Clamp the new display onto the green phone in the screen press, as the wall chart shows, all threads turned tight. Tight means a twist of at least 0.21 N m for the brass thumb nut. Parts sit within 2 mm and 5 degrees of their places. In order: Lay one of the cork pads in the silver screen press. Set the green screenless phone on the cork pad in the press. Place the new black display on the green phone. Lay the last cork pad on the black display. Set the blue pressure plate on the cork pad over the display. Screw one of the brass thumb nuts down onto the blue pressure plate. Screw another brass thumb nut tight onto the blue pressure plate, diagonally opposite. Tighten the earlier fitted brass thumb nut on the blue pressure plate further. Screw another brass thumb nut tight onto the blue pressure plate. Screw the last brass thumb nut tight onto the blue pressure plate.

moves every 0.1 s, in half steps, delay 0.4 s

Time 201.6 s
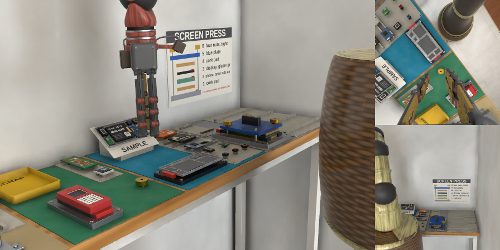C514 R473558473501600501526501404043e532401457

R506524501501500503500
hold
R503500499
hold
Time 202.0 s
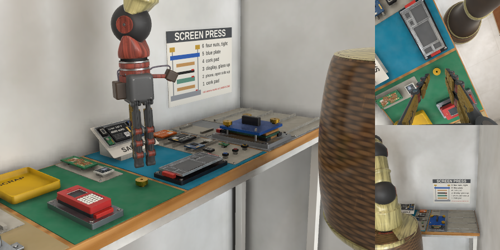C514 R470573470501600500539500408043e523412457

hold
hold
hold
R503496502
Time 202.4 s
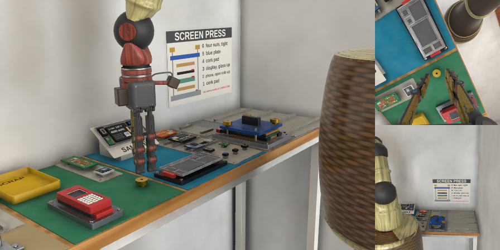C514 R471575470500600501540501408043e522414457

R505496503
R505496503
hold
hold
hold
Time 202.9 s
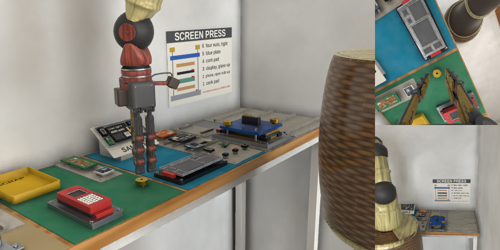C514 R471575470500600501540501408043e522415457

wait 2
R503506499
R500516500497500501496
R498530499
R497536501
R501532498
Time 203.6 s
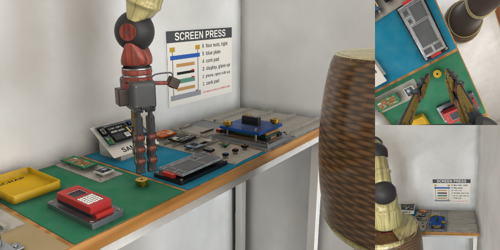C514 R471575470500600501540501408043e522415457

R503518499
R504506500
hold
hold
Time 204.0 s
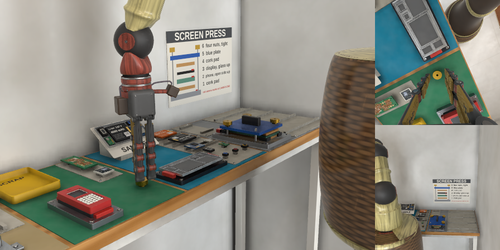C514 R470581470500600499539499408039e519419458

R502496501500500500482
hold
hold
R503496499
